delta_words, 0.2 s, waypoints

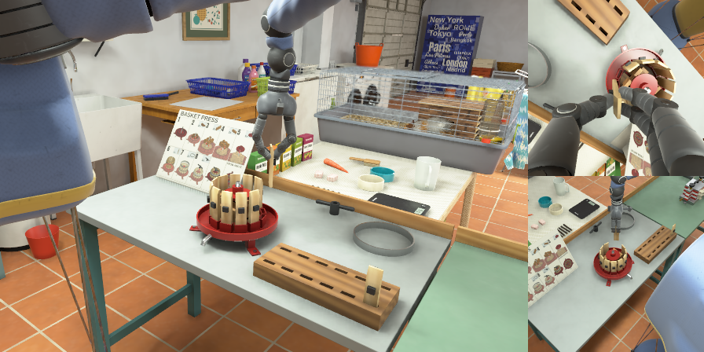R 37 344 1150, -5 100 -1, -100 -5 -2, 4, tips 0 -13 176, 15 13 178, -15 13 177. Base. Camera 1415, 1 34 94, 100 -4 0

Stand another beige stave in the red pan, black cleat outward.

R left 16 down 30 away 19 tipaway 1 ccw 7 close 4t500527486i500479491m500480491 B500500500
